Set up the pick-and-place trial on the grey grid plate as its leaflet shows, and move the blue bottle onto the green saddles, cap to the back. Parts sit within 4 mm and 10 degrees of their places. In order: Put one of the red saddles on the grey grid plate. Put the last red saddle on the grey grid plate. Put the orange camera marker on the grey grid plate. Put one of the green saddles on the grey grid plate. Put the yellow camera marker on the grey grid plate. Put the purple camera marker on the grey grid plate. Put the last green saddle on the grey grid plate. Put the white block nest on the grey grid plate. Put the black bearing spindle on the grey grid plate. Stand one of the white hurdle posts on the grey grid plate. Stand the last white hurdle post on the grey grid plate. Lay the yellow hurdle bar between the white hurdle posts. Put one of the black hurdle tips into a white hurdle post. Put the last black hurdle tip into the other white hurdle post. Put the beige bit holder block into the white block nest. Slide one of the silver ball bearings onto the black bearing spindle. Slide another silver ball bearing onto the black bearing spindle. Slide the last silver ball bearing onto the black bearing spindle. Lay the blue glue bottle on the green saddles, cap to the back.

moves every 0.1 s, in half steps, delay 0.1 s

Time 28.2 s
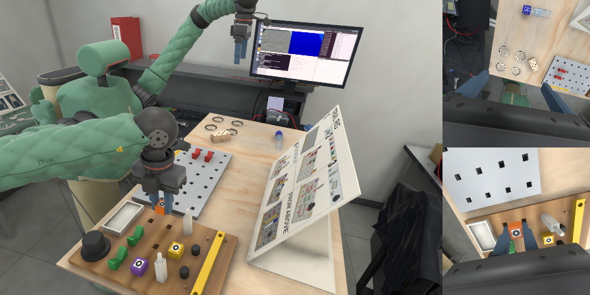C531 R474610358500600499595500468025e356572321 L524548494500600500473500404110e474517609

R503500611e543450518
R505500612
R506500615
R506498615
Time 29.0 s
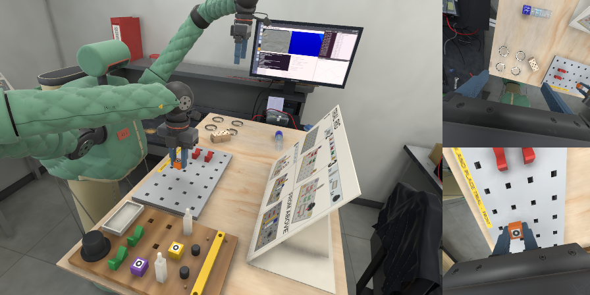C531 R477611403500600499595500468025e373549332 L524548494500600500473500404110e474517608

R504500614e572440550
R506500615
R506502610
R505504605e575456557
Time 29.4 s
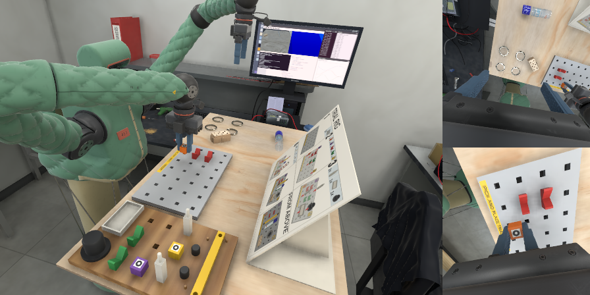C531 R478612426500600499595500468025e386536343 L524548494500600500473500404110e474517608

R503510585e572484536
R504514561e567510514
R501516532e548518502
R498514511e527512498
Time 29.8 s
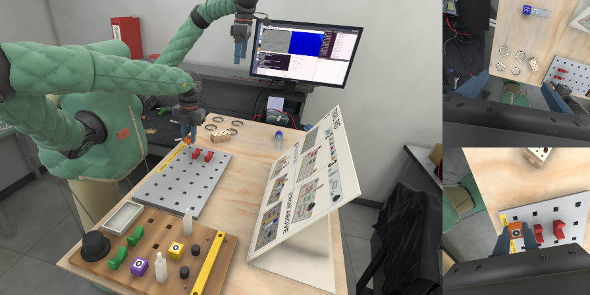C531 R479614445500600499595500468025e399530351 L524548495500600500473500404110e474517608

R496510502
R497504501
hold
R499498502
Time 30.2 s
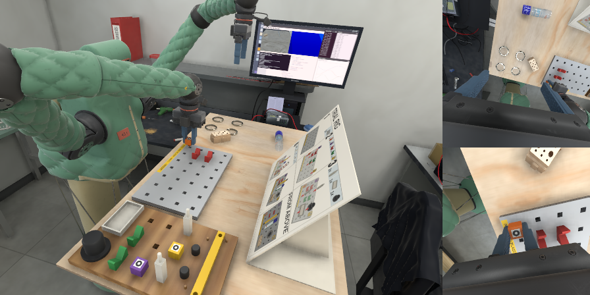C531 R479617446500600500595500468025e402531351 L524548494500600500473500404110e474517608

hold
hold
hold
hold
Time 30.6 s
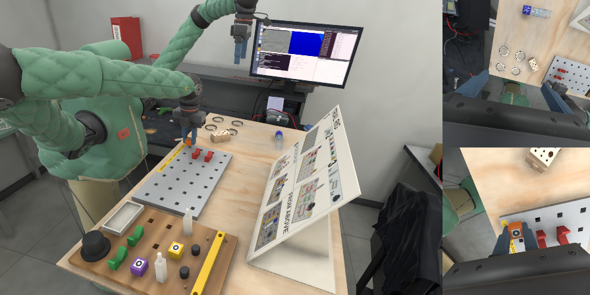C531 R479617446500600500595500468025e402531351 L524548494500600500473500404110e474517608

R497498501
R496498500
hold
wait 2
R501500503
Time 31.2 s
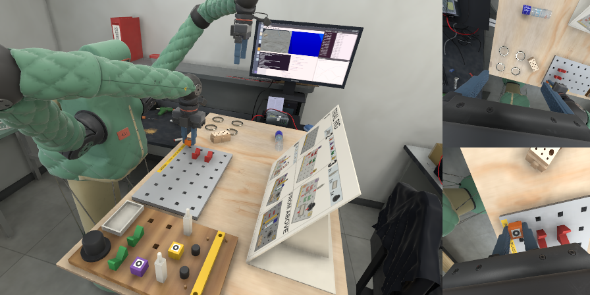C531 R479617445500600500595500468025e401532351 L524548494500600500473500404110e474517608

R503504502
R502508501
R499512502
R496512502
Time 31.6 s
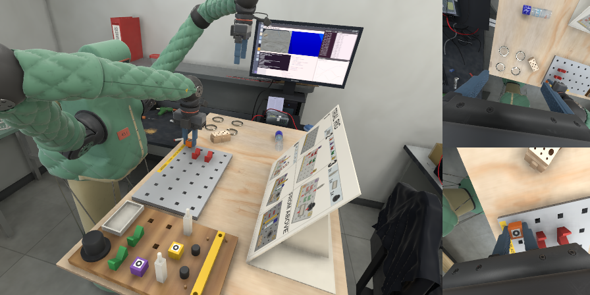C531 R480619445500600500595500468025e402532351 L524548494500600500473500404110e474517608

R497510501
R499506502
hold
hold
hold
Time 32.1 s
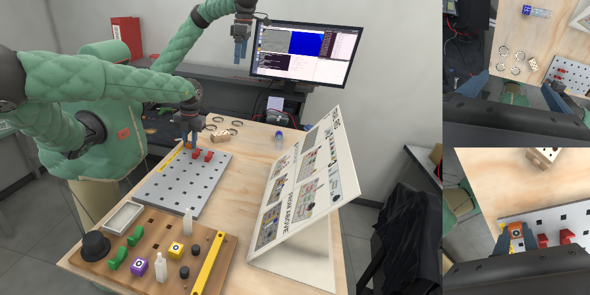C531 R479621445500600500595500468025e403532351 L524548494500600500473500404110e474517608

R499498502
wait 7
R497498501500500500511
hold
hold
hold
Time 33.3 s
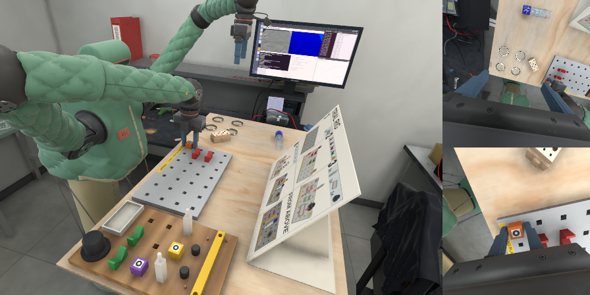C531 R480621445500600500595500468036e403532351 L524548494500600500473500404110e474517608

R498496503
R498492503
R499484502
R499464502
R497446493
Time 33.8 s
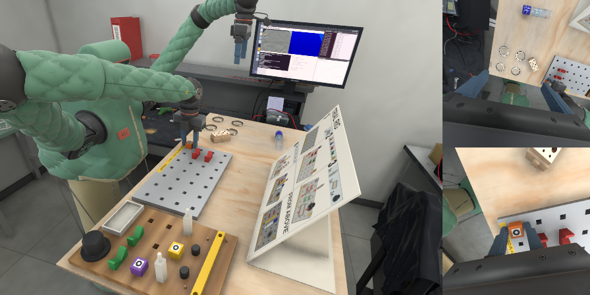C531 R480620445500600500595500468036e403532351 L524548494500600500473500404110e474517608

R489446462
R484458428500500500490
R480474405e440552441
R479488395e441562437
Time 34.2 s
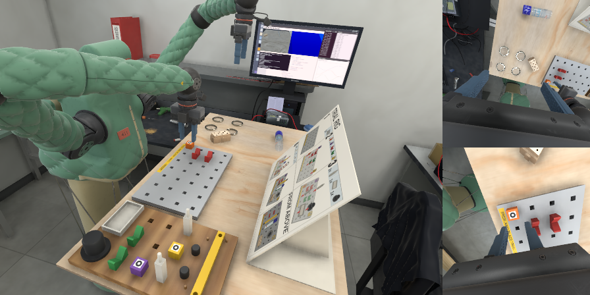C531 R478609435500600500595500468026e389537342 L524548495500600500473500404110e474517608

R480496393e440566441
R480498393498500499500e439566447
R480498397e442566454
R480496397e445568456
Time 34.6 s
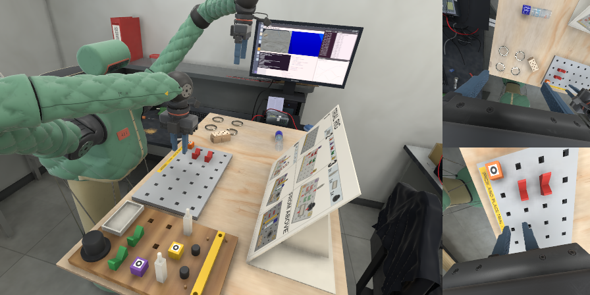C531 R474608414500600501595500468026e378548333 L524548494500600500473500404110e474517608

R478498396e449570461
R479498395e449570465
R481498396e454568471
R480498397e458566476
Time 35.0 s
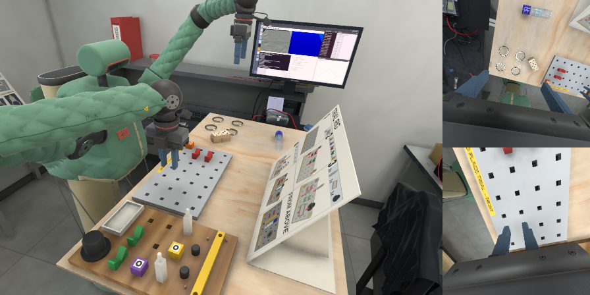C531 R470608391501600501595500468026e363564323 L524548494500600500473500404110e474517608

R481496398e462564478
R480498397
R481498396
R479498395
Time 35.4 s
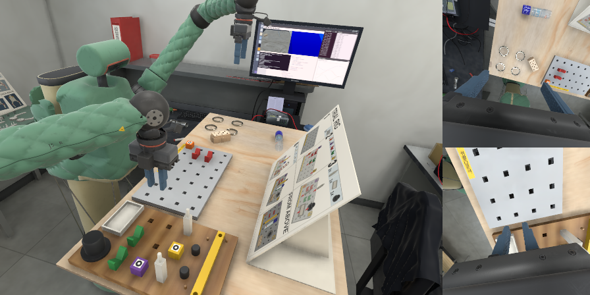C531 R466608368501600501595500468026e353580318 L524548494500600500473500404110e474517609

R478500396
R482504406
R487512428
R490520449
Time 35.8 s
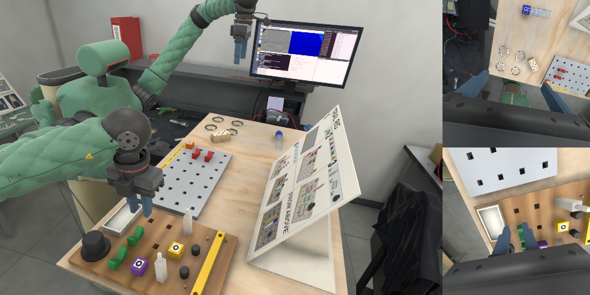C531 R462609346501600501595500468026e345592316 L524548494500600500473500404110e474517609

R494516475
R497508493
R498502503
hold
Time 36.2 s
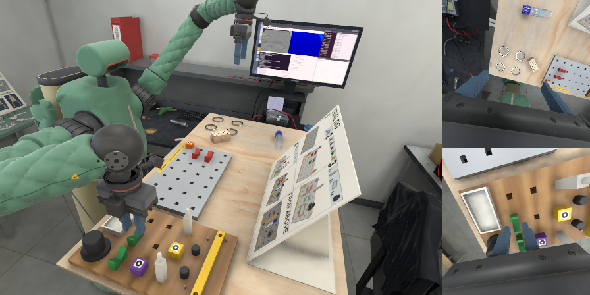C531 R460613338500600500595500468026e343598315 L524548494500600500473500404110e474517609

hold
hold
hold
hold
R500496504
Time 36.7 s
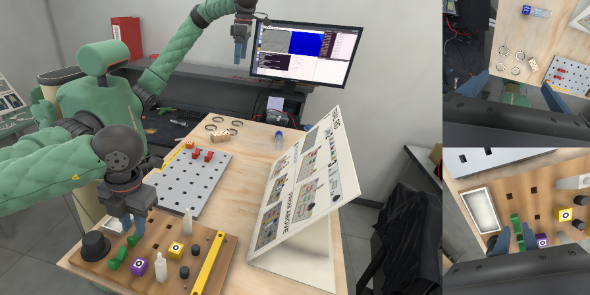C531 R460614339500600500595500468026e343598315 L524548494500600500473500404110e474517609

hold
R500496504
hold
hold
R496500502
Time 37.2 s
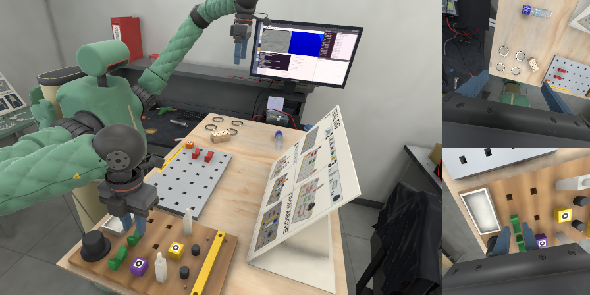C531 R461613339500600500595500468026e343597315 L524548494500600500473500404110e474517609

R496508502
R496520502
R496530502499500502500
R498526503
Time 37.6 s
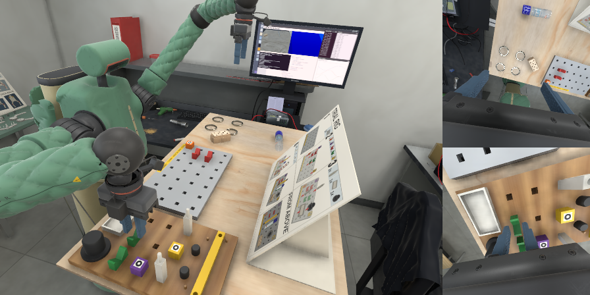C531 R460616339500600500595500468026e342599315 L524548494500600500473500404110e474517609

R498514503
hold
hold
R499496502500500500481
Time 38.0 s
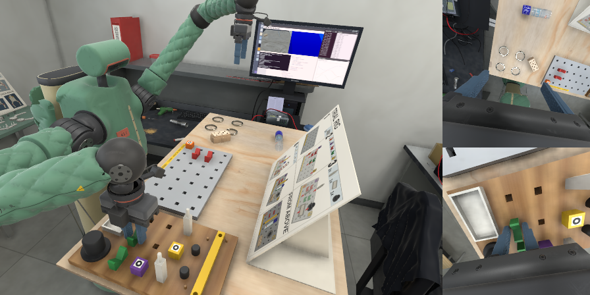C531 R460620339500600500595500468026e342601315 L524548494500600500473500404110e474517609

hold
hold
hold
R498496503
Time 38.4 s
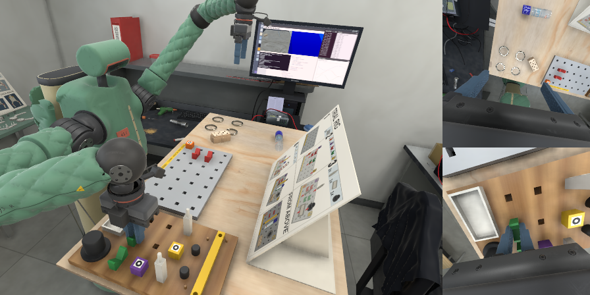C531 R460620339499600500595500468015e342601315 L524548494500600500473500404110e474517609

R498492503
R498486503e510496499
R498468503
R501454510
R508452540
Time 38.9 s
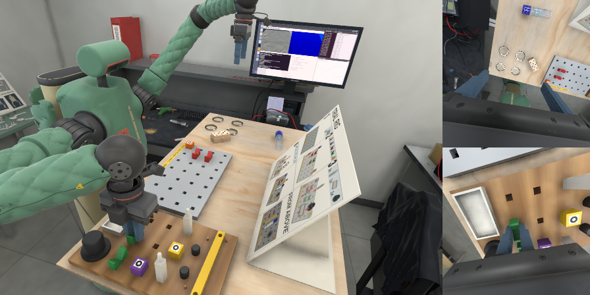C531 R460618339500600500595500468015e343601315 L524548494500600500473500404110e474517609

R517464574
R525478596
R526490601
R526498604e547436511
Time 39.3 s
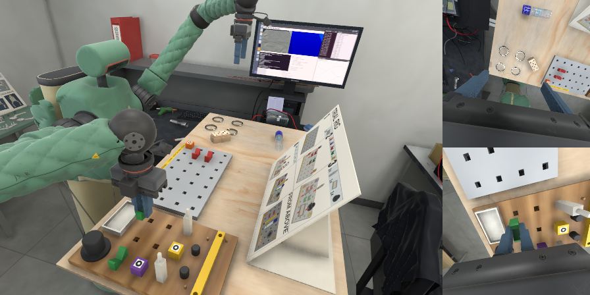C531 R464610352499600499595500468015e348588317 L524548494500600500473500404110e474517609

R526502604
R526502604
R525500606
R525500606e562432525
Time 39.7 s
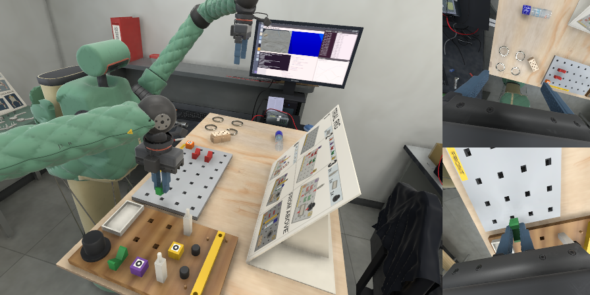C531 R470611374499600499595501468015e358573320 L524548494500600500473500404110e474517608

R525502606e570438528
R526504604e572438531
R525506596e571442533
R517510574
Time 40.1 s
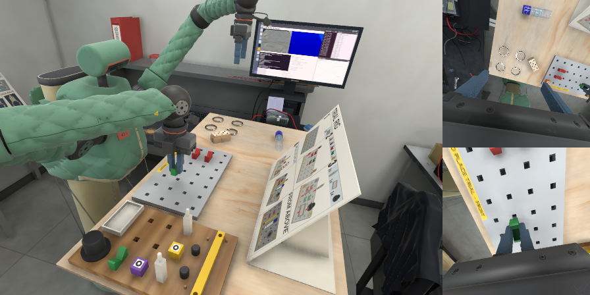C531 R476612396499600499595500468015e371558327 L524548494500600500473500404110e474517608

R512514552
R505516529
R501514510
R499508502
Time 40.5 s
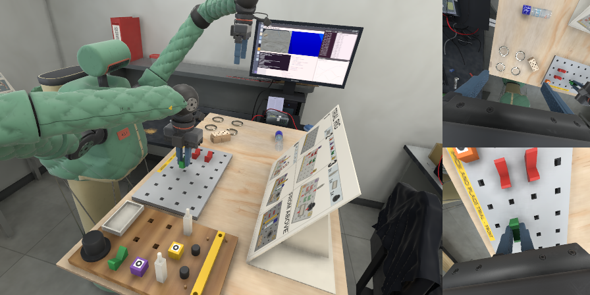C531 R479615408499600499595501468015e379551331 L524548494500600500473500404110e474517608

R499504502
R498500503
hold
hold
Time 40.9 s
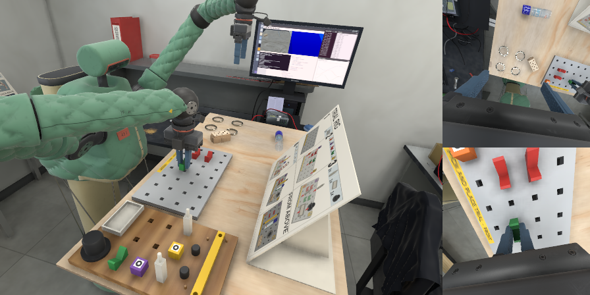C531 R479617408500600500595500468015e380552331 L524548494500600500473500404110e474517608

hold
R500500500
R500504500501500498500
R499508502
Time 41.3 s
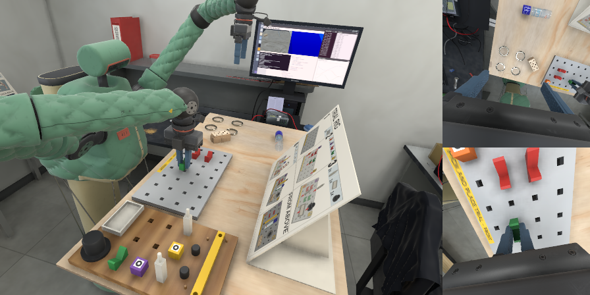C531 R479617407500600500595500468015e380552330 L524548494500600500473500404110e474517608

R499510502
R498512503
R498512503
R498506503
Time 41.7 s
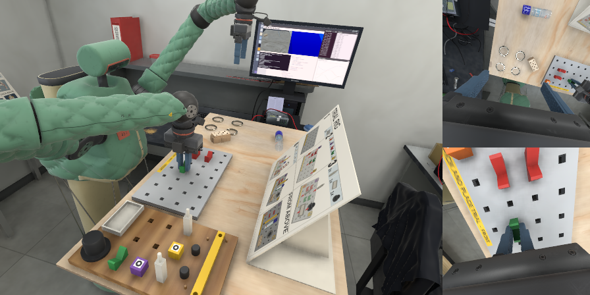C531 R479620407500600500595500468015e380553330 L524548494500600500473500404110e474517608

hold
hold
R498496503
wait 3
R498498503500500500511
hold
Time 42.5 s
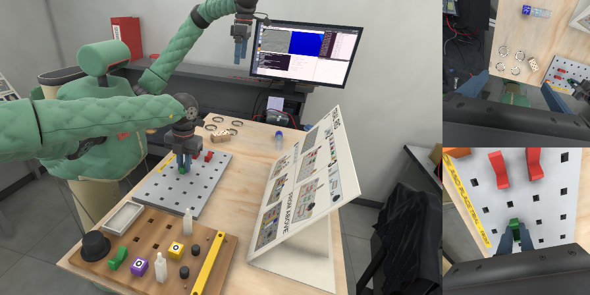C531 R479621407500600500595500468015e380553330 L524548494500600500473500404110e474517608

hold
R499496502
R499494502
R498492503
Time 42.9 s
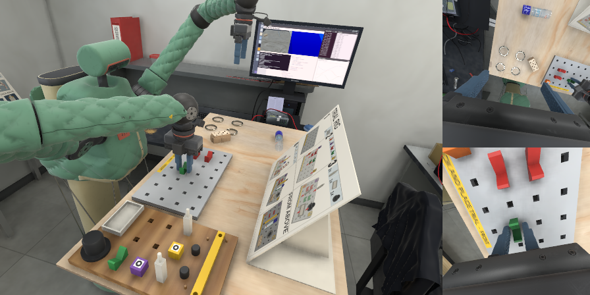C531 R479621407500600501595500468026e380553330 L524548494500600500473500404110e474517608

R499480502
R498456499
R500442481
R503448443
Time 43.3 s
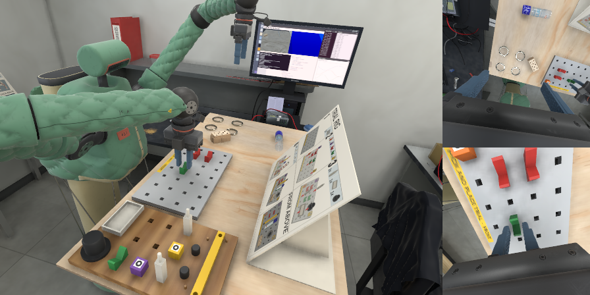C531 R480613405500600500595500468026e378552330 L524548494500600500473500404110e474517608

R504458411498500499510e469534478
R504466396e470542476
R507466391e475538480
R506468393
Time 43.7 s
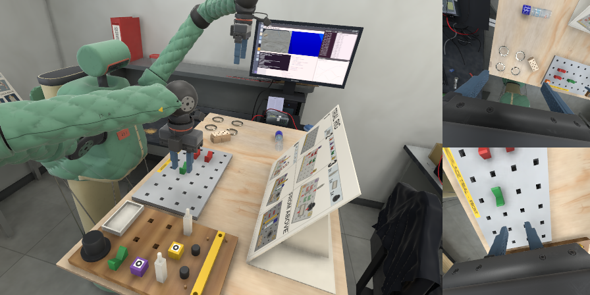C531 R481606387501600500595499468036e371558327 L524548494500600500473500404110e474517608

R507468396
R507468396
R506468397
R506468393e496520491
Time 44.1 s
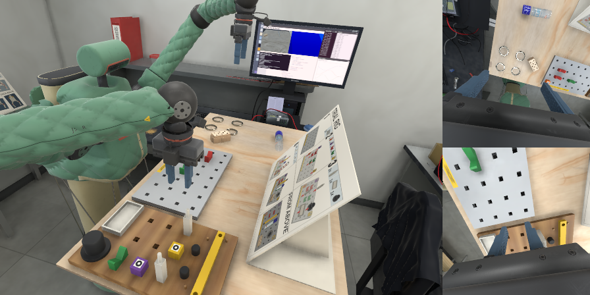C531 R483599360501600501595500468036e363566323 L524548494500600500473500404110e474517609

R506474393e503518492
R507484388e504516493
R506504400e504518493
R505540425
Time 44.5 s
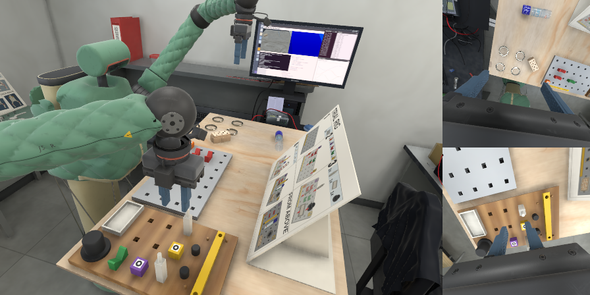C531 R484596339501600501595500468036e362569321 L524548494500600500473500404110e474517609

R502568452
R501574479
R499560497
R498534503
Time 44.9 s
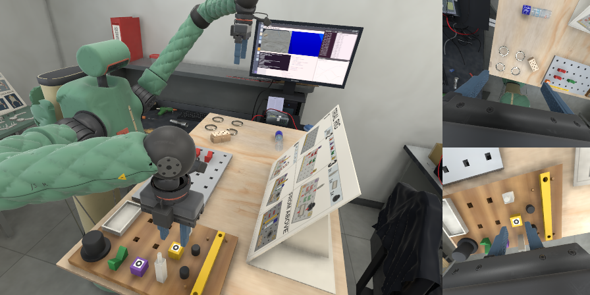C531 R485610330500600500595500468036e360576319 L524548494500600500473500404110e474517609

R497514505500500500500
hold
hold
hold
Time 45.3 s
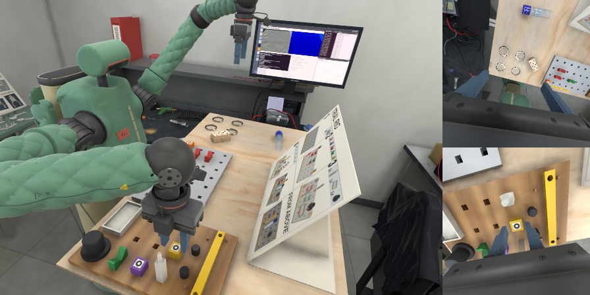C531 R485614330500600500595500468036e360578318 L524548494500600500473500404110e474517609

R499500502
R501506503
R500518504
R498528503499500502500
R498522503
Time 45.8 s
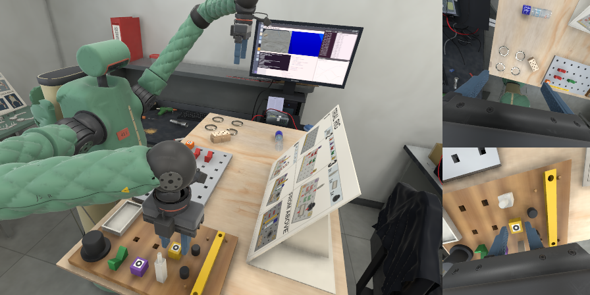C531 R485616330500600500595500468036e360579318 L524548494500600500473500404110e474517609

R498510503
hold
hold
R498496503500500500478
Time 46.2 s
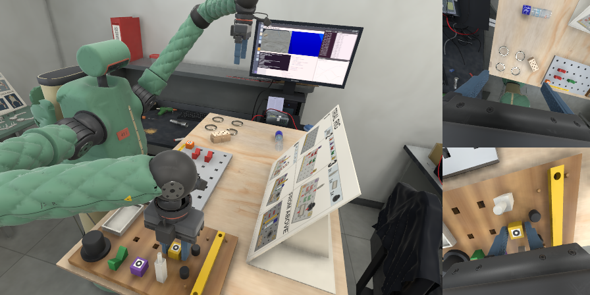C531 R485620330500600500595500468036e360580318 L524548494500600500473500404110e474517609

hold
hold
hold
R498494503
R498490503
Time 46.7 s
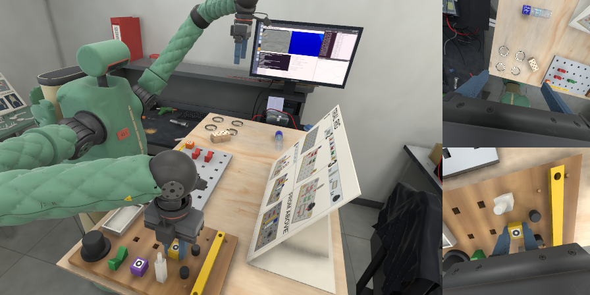C531 R485620330499600500595501468025e360580318 L524548494500600500473500404110e474517609

R499484502
R499464502e515490502
R498442503
R498418506
